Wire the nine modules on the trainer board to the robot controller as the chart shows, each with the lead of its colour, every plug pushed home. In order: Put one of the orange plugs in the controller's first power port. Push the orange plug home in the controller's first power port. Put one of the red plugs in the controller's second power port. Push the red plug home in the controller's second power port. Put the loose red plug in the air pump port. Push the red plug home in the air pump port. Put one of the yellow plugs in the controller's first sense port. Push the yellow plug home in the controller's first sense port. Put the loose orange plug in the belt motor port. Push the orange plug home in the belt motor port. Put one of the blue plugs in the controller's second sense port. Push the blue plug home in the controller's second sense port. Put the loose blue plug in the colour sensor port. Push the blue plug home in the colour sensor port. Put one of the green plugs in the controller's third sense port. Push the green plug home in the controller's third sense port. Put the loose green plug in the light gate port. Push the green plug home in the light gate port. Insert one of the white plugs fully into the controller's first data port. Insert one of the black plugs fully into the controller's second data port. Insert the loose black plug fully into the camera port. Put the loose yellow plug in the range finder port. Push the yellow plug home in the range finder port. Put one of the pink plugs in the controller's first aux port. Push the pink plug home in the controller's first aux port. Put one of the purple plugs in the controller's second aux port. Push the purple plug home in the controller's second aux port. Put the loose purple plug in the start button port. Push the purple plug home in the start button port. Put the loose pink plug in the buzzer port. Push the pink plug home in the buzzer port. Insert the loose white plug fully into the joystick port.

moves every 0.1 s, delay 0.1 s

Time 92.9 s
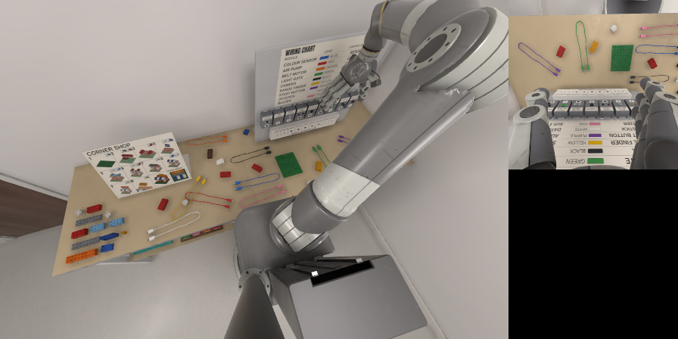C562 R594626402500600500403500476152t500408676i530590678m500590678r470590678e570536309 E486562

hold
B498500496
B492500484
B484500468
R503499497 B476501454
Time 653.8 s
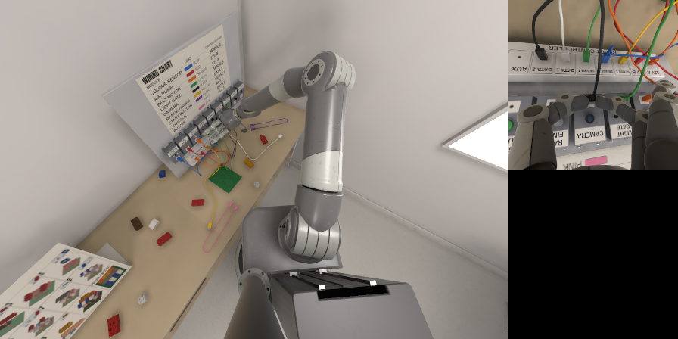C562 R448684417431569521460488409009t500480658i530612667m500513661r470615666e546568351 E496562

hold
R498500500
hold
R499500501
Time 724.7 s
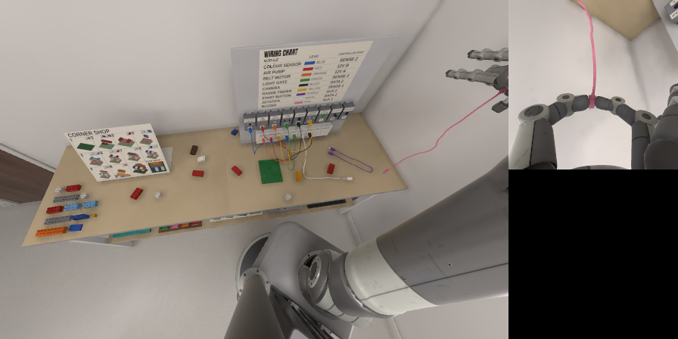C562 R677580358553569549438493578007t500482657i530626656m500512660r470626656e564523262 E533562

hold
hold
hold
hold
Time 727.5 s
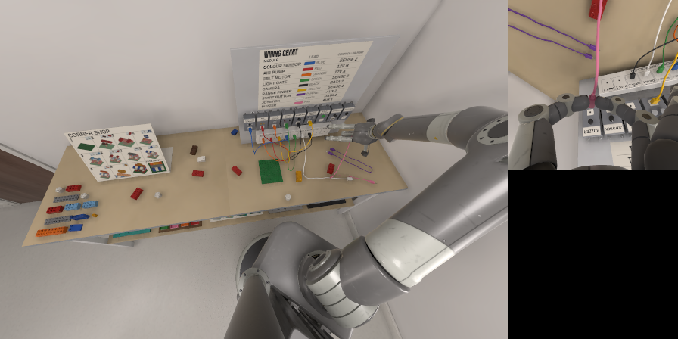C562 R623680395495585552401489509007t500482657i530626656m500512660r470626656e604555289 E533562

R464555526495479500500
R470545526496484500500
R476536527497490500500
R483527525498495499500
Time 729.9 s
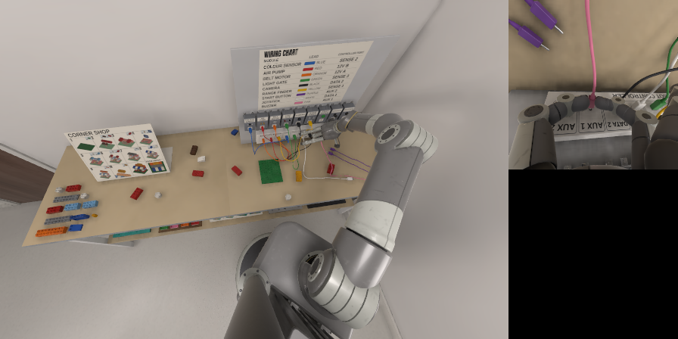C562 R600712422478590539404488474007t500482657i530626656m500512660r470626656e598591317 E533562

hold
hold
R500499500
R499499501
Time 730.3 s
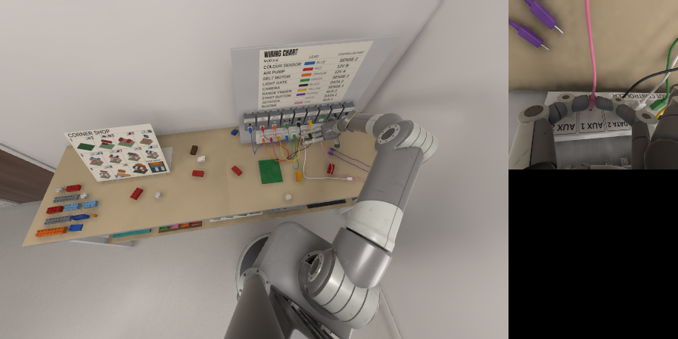C562 R600712422478590539404488474007t500482657i530626656m500512660r470626656e598592317 E533562

R500499502
R500500502
R499500501
R498500501
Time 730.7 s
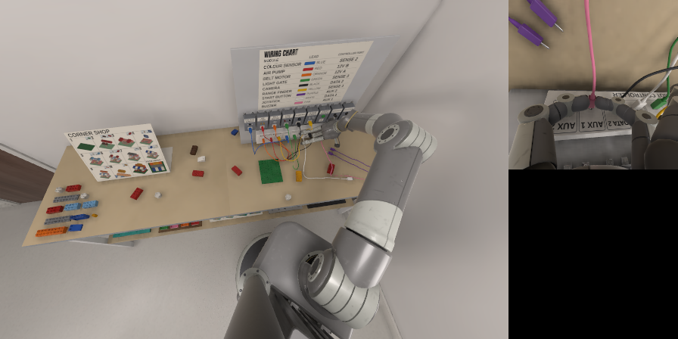C562 R600712422478590539404488474007t500482657i530626656m500512660r470626656e598592318 E533562

R499500502
R500500502
R499500504
R498500507
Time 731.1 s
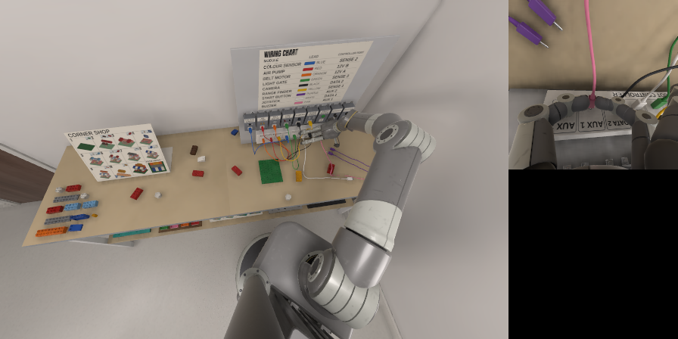C562 R600712423478589539404488474007t500482657i530626656m500512660r470626656e597592318 E533562

R498501507
R498501506
R498501505
hold
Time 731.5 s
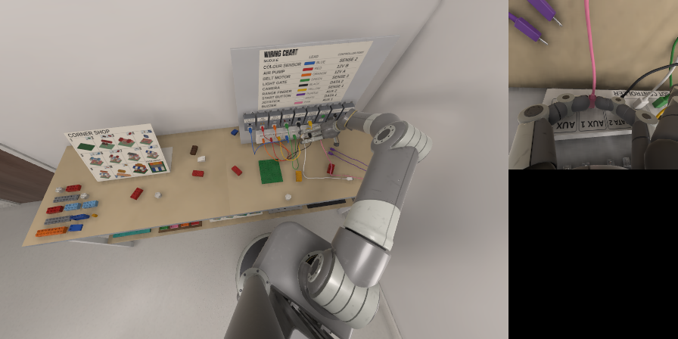C562 R600712424478589539404488474007t500482657i530626656m500512659r470626655e597594319 E533562

R498501504
hold
Rt500495501i500499501m500508501r500498502
R498500502t500494502m500510501
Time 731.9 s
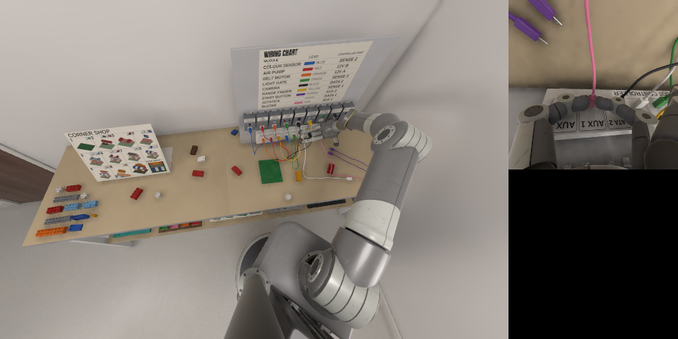C562 R600712425478589539404488474007t500482657i530626656m500512659r470626655e597594319 E533562

R499500500t500494502m500511501r500497502
Rt500497501m500504500
R501500498501500500500t500499500m500499500
R500501497504502502500t500501500
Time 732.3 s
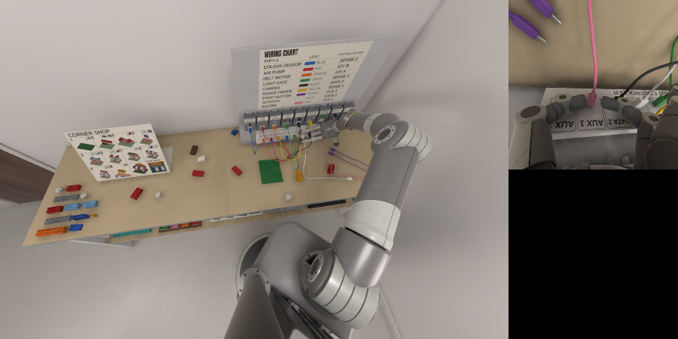C562 R600712424478589539404488473022t500477658i530625656m500523660r470623658e597593319 E533562

R500501495509504505500t500501500e522496484
R502501492514505507500r500501499e536501474
R502502491516506508500e548512464
R501504490517506508500r500502499e556528456
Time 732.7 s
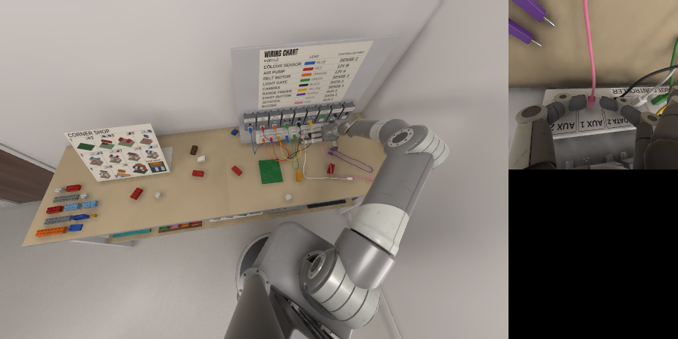C562 R600712423475582551404485476019t500478658i530625656m500520660r470623658e606592312 E533562

R500505491517506507500e556543450
R501503493515506506500
R501500497509504504500r500499501
R501499500504501502500
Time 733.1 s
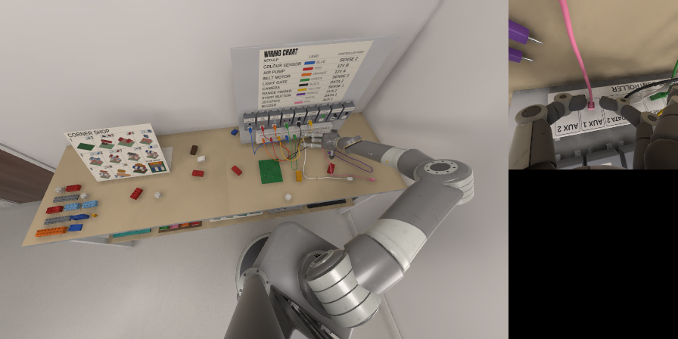C562 R600714420473566570404480482019t500478658i530625656m500520660r470626656e627607294 E533562

hold
hold
Rt500505500m500495500
hold
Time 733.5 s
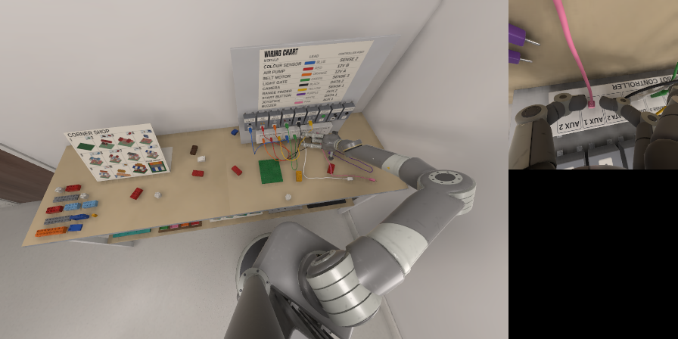C562 R600714419473563573404479482019t500478658i530625656m500520660r470625657e629610291 E533562

Rt500505500m500495500
Rt500502499i500499501m500496498r500499501
Rt500499500m500499500r500499500
Rt500501498i500499501m500496498
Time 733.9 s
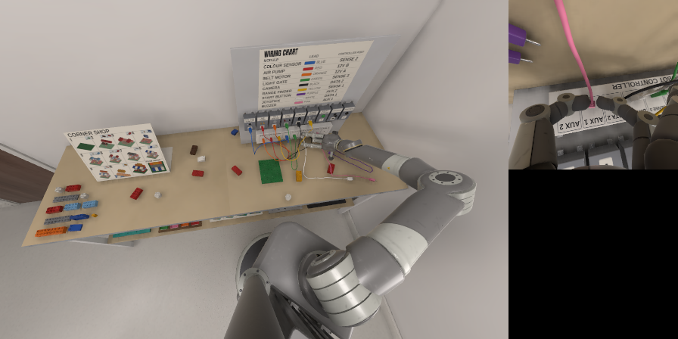C562 R600714419473563573404479482009t500483658i530625657m500515660r470625657e629610291 E533562

Rt500499500i500501500m500500501r500501499
R499500503t500502499i500499501m500497499r500503498
R499500505t500501501i500500499m500501501r500506495
R499500506r500503497
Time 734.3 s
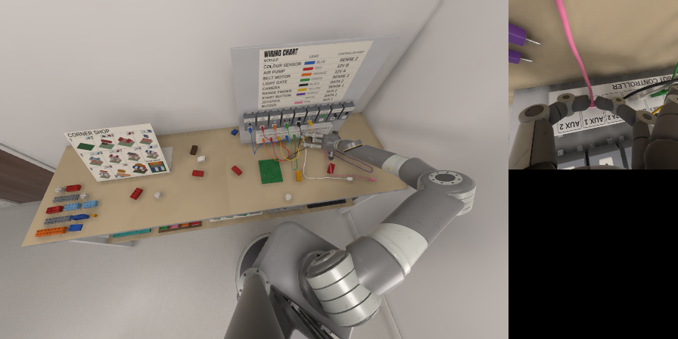C562 R600713420472563573404479482007t500483657i530625657m500513659r470622659e629610292 E533562

R499499507i500504496m500502501r500501499
R498499509i500503497
R496500511i500503497r500502498
R495499512t500498503i500503497r500503497e495503507
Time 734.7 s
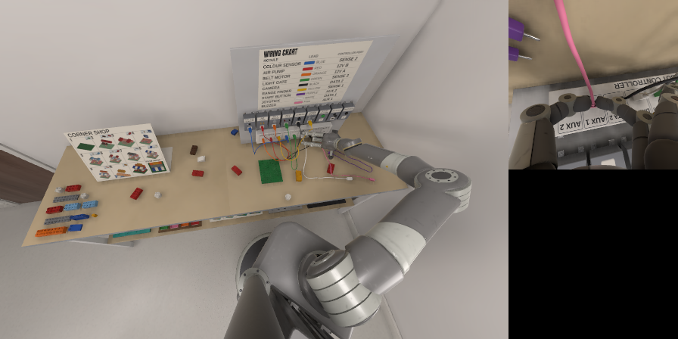C562 R600714422473563573404479482005t500485656i530621660m500514660r470623658e628611293 E533562

R494499514i500503497e494505509
Rt500497505r500503496e495504508
R495499508t500494506i500506494r500502497
R496499504t500496504i500505495m500497498r500501499
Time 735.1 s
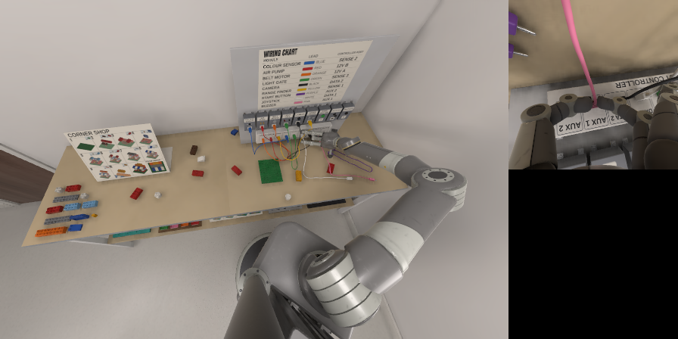C562 R600714424473563573404479482005t500487654i530619662m500515660r470624658e627612295 E533562

R496499500t500498503i500502498m500494497r500499501
R497499501t500501501i500497502m500491495r500495504
R499500502t500502500i500494504m500492496r500492506
Ri500494504m500494497r500492506
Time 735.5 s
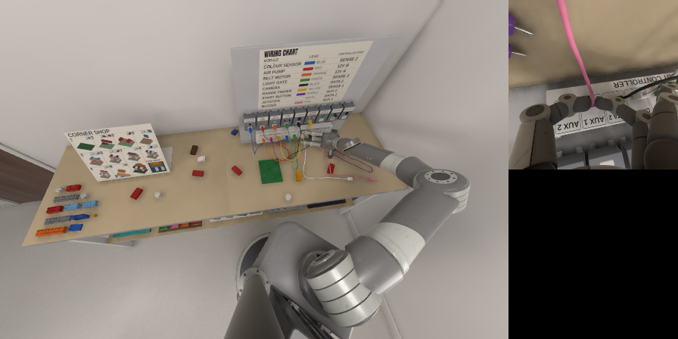C562 R600713423473563573404479482004t500485655i530617664m500512659r470619662e628612293 E533562

Rt500501501i500497502m500496498r500495504
Rt500500501m500497499
Ri500504497m500498499r500503498
Rt500499502i500507495m500498500r500504497
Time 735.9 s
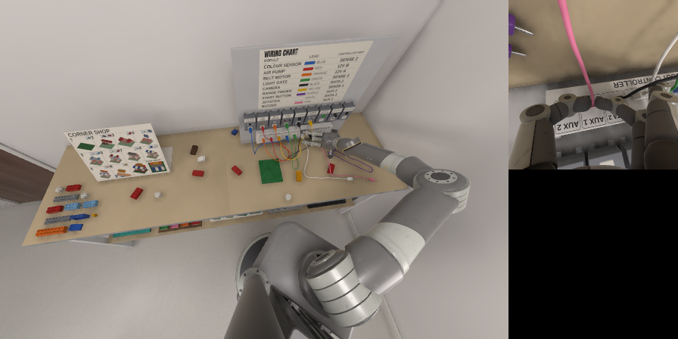C562 R600713423472563573404479482004t500485655i530607671m500512659r470610669e628612293 E533562

Ri500508494m500499500r500505496
Ri500509494r500505496
Ri500508494r500506495
Ri500507494r500507494
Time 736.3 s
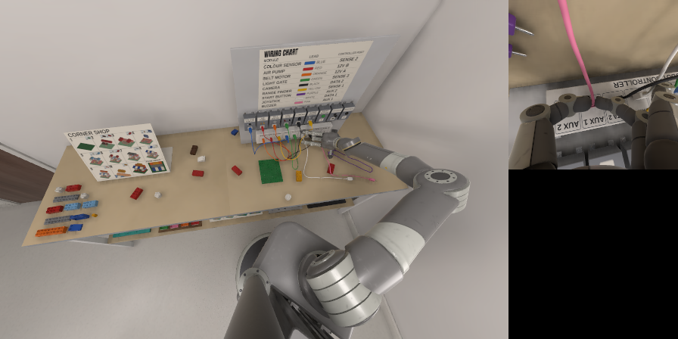C562 R600713423472563573404479482004t500485655i530612667m500512660r470612667e628612293 E533562

Ri500505496r500508494
hold
Rt500498502i500501499r500507494
Ri500502498r500505496
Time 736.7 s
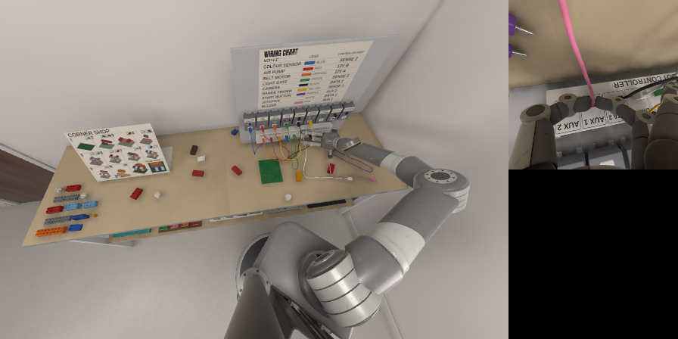C562 R600713423473563573404479482004t500485655i530620661m500512660r470617664e628612293 E533562

Rm500499500r500504496
R499500501i500502498m500501500r500505496
R500498499t500495502i500502499m500503500r500505496
R501494494t500492502i500502498m500508500
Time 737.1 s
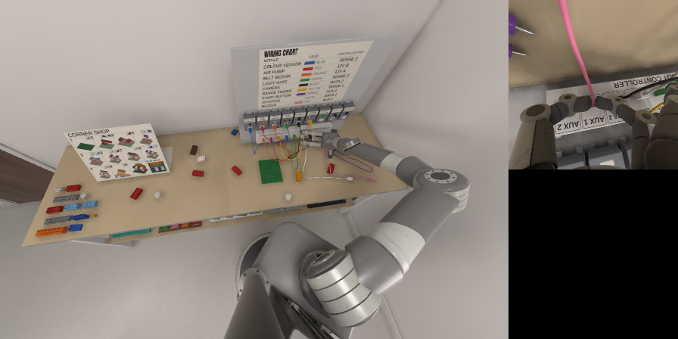C562 R600713423473563573404479482004t500485656i530622659m500512660r470619662e628612293 E533562

R502489486t500491502i500503498m500509500r500504496
R504482476t500494501r500502498
R505474467
R506468460
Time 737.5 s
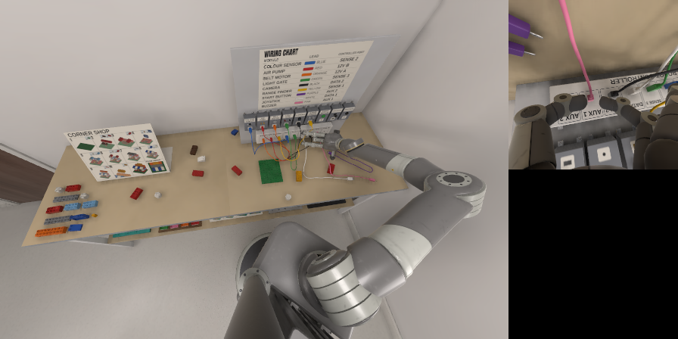C562 R601708416473563573404479482020t500477658i530625657m500521660r470624657e631606287 E533562

R507464455
R507461452498499500500
R507460452496498498500
R506459454494497496500
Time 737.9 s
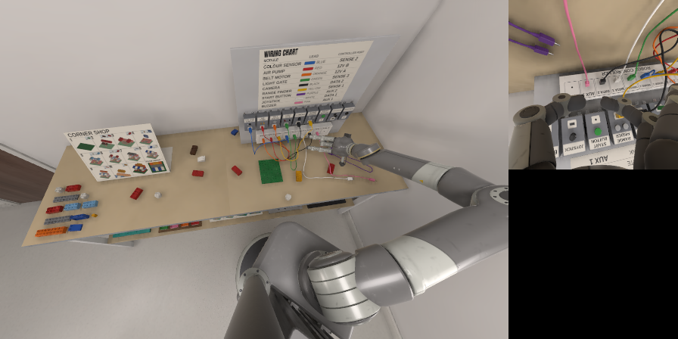C562 R604693397473564572404480482023t500476658i530625657m500522660r470625657e636589270 E533562

R505459456491495495500e478438472
R506460457489495495500e474443473
R506464460489496494500e472450476
R505469466490496494500e472458481
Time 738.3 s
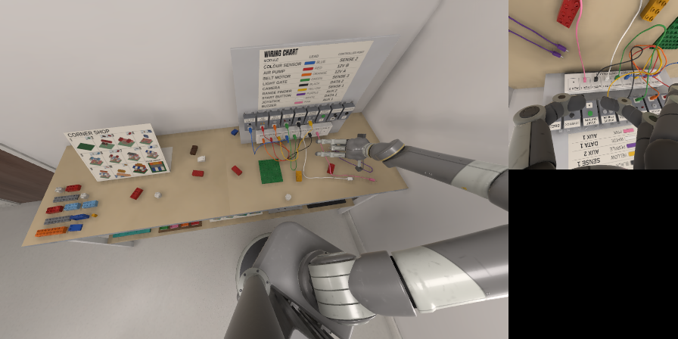C562 R607675377475573563403485479023t500476658i530625657m500522660r470625657e628563256 E533562

R503477476493497496500e477470487
R502485485495498498500e485482493
R501493494
hold
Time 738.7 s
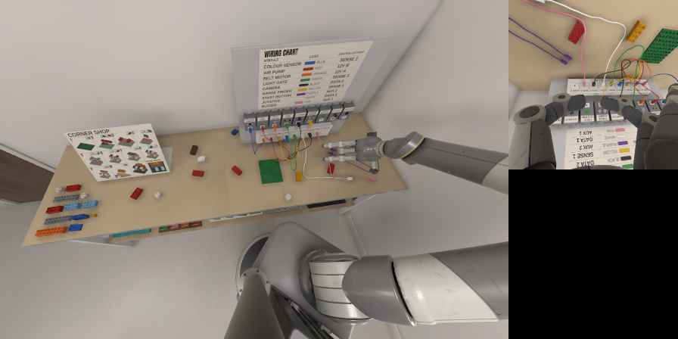C562 R608665365478581554403490477023t500476658i530625657m500522660r470625657e618549249 E533562

hold
hold
B501500500
B510500500
